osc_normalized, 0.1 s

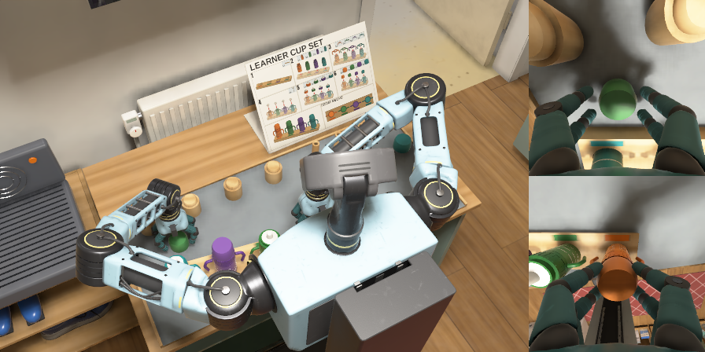R 278 -85 158, 0 0 -100, -16 -99 0, 37, tips 19 -25 130, 19 27 131, -19 27 130, -19 -27 131. L 465 245 44, 0 0 -100, -17 -99 0, 60, tips 19 38 131, 19 -39 131, -19 -38 131, -19 38 131. Base. Camera -359 343 1403, 54 -25 -81, -45 -89 -3

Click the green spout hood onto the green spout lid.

[0.000, 0.000, 0.000, 0.000, 0.000, 0.000, 0.61, 0.000, 0.000, 0.000, 0.000, 0.007, 0.000, 0.000, 0.007, 0.000, 0.000, -0.007, 0.000, 0.000, -0.004, -0.006, 0.000, 0.000, 0.000, -0.08, 0.000, 0.000, 0.000, 0.000, 0.000, 0.000, 0.000, 0.000, 0.000, 0.000, 0.000, 0.000, 0.000, 0.000, 0.000]
